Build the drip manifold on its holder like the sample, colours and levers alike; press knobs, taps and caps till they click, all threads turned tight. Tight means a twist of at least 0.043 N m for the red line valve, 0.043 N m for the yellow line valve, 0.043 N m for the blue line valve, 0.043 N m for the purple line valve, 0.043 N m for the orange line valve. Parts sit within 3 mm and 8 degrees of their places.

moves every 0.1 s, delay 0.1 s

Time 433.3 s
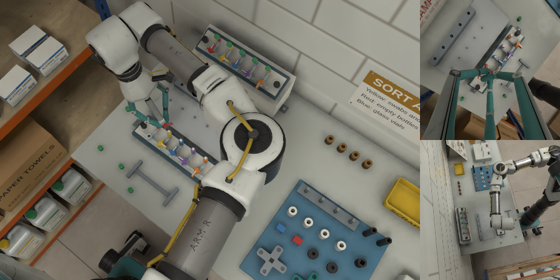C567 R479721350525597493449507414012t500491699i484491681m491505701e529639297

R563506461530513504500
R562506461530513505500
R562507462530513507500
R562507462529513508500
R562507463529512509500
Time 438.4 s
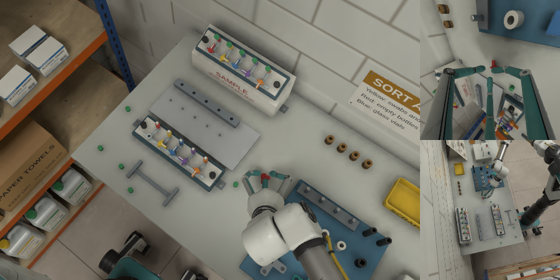C567 R541738323512584553421541454028t500480699i517510699m482510700e567646207

R497492513460484493500
R497493512460483494500
R498495513460483496500
R498497513460483498500
R499499514460483500500
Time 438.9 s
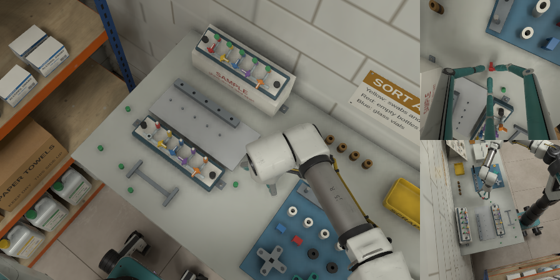C567 R541738325512599503438510422029t500479699i518510699m482510700e566641241

R499500514461483502500
R499501514461483504500
R499503513462483506500
R499508512463484508500
R499512512466486508500
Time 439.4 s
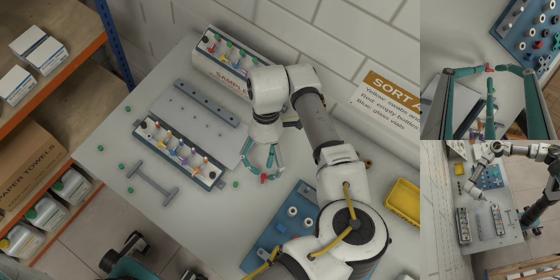C567 R541739328511590457458465416029t500479699i518510699m482510700e550645276

R498511508475490506500
hold
hold
hold
hold
